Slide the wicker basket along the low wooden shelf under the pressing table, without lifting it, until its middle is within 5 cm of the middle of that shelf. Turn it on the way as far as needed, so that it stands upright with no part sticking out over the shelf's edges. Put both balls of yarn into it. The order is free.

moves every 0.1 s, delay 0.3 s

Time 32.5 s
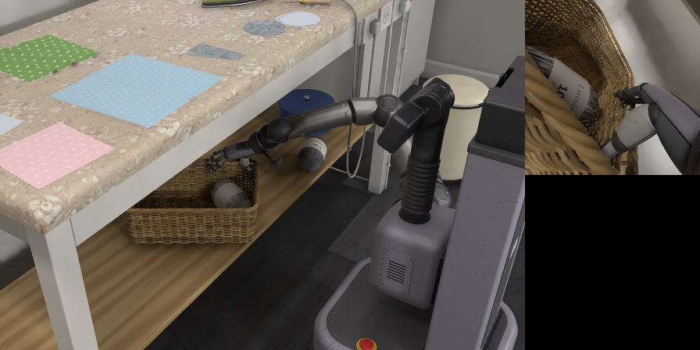C534 R480744611472595514404472492081t511481599i517593603m504596602r491597598e588696614

Ri500503497r498499500
hold
hold
R500499499
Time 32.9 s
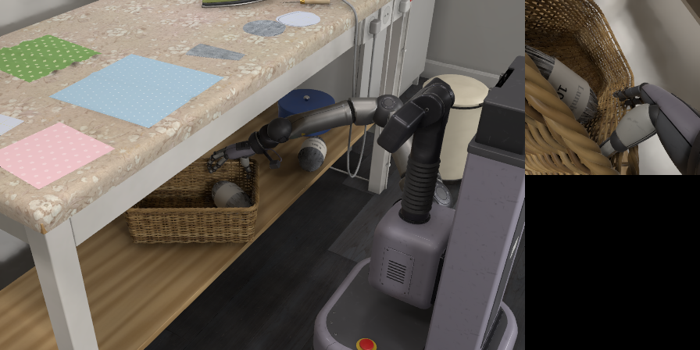C534 R480744611472595514404472492081t512483600i517593603m504596602r490597598e588696614

hold
hold
R500498498t500501500i500502498m500499500r499499501
R500489493t500495497i500511493m500507495r500508495
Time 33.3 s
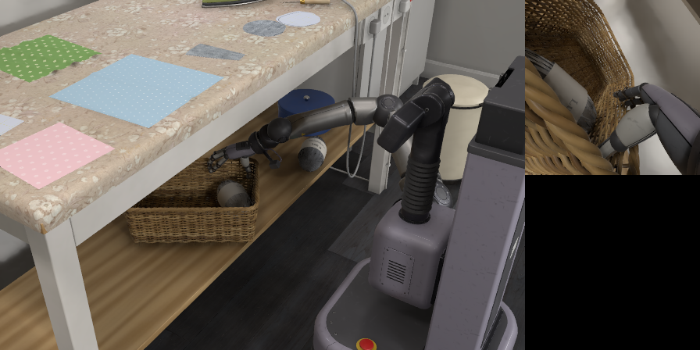C534 R480744611472595514404472492081t512483600i517593603m504596602r489597598e588696614

R499476487501501500500t501488492i500516489m500511492r500514490
R501459487501503501500t498489493i500514490m500511492r501511492
R505448493501505502500t500494495i500506494
R521454508501507503500t500497497i501505495
R536467521501509503500
